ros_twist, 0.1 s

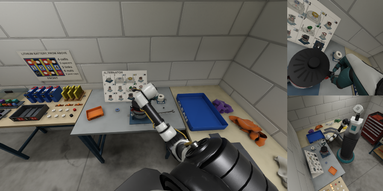R 465 -421 184, 1 0 -100, 58 -81 0, 5, tips 13 32 124, 16 60 125, 7 45 63, -10 41 56, -22 42 51. Base. Head -37 41. Camera 58 -55 733, 60 -45 -66, -60 -80 0

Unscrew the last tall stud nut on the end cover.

twist: {linear: {x: 0.003, y: -0.006, z: 0.000}, angular: {x: -0.03, y: 0.00, z: -0.55}}
gripper: {position: 0.003}
thumb: {thumb_x: 0.000, thumb_y: 0.000, thumb_z: 0.000}
index: {index_x: 0.000, index_y: 0.000, index_z: 0.000}
middle: {middle_x: 0.000, middle_y: 0.000, middle_z: 0.000}
ring: {ring_x: 0.000, ring_y: 0.000, ring_z: 0.000}
little: {little_x: 0.000, little_y: 0.000, little_z: 0.000}
cmd_vel: {linear: {x: 0.000, y: 0.000}, angular: {z: 0.00}}
head: {pan: 0.00, tilt: 0.00}
